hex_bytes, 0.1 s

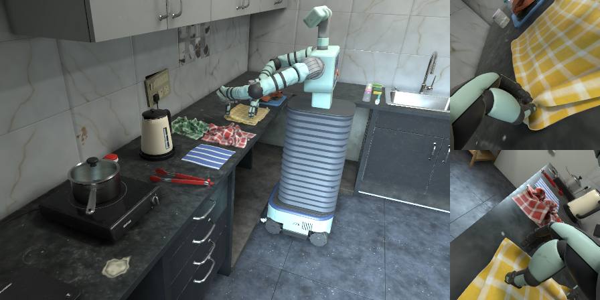R 200 730 1951, 0 100 -1, -48 -1 -88, 48, tips 12 9 105, 18 69 106, 4 70 106. L 33 755 2006, 0 100 0, -15 0 -99, 0, tips 17 -38 102, 19 -48 105, 4 -47 104. Base. Camera 1597, 1 45 89, 100 -2 0

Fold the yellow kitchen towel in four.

80080E83B800800800673800800800800800800800800800800800800800800800FFF800800800800800800800800800800800800
